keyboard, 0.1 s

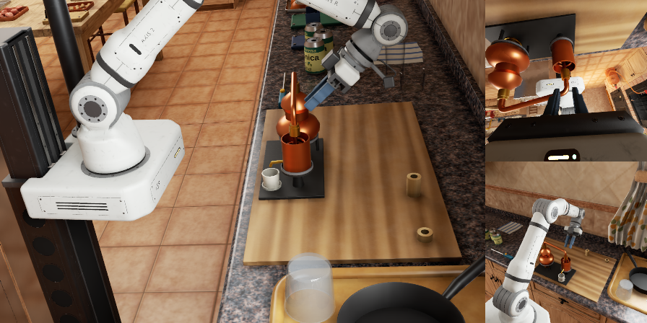R 87 555 1201, -73 69 3, -10 -6 -99, 23. Camera 784, -6 50 87, 99 11 0

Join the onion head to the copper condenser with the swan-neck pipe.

> d8 r12 l2 z40
